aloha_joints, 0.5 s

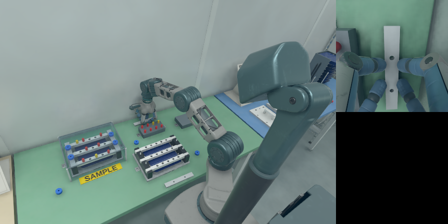R joints 41 -51 59 55 1 62 54, 715 -17 19, 7 0 -100, 70 -71 5, 31, tips 0 -26 157, 25 0 157, 0 24 156, -26 0 157. Torso joints 550. Base. Camera -150 453 921, 62 -45 -64, -52 -85 10
[0.713, -0.891, 1.036, 0.960, 0.023, 1.076, 0.949, 0.19, 0.000, -0.026, 0.157, 0.025, 0.000, 0.157, 0.000, 0.024, 0.156, -0.026, 0.000, 0.157, 0.550, 0.000, 0.000, 0.000]

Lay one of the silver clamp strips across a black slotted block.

[0.750, -0.867, 1.030, 0.976, 0.016, 1.067, 0.896, 0.09, 0.000, -0.020, 0.154, 0.014, 0.000, 0.153, 0.000, 0.017, 0.154, -0.018, 0.000, 0.153, 0.550, 0.000, 0.000, 0.000]
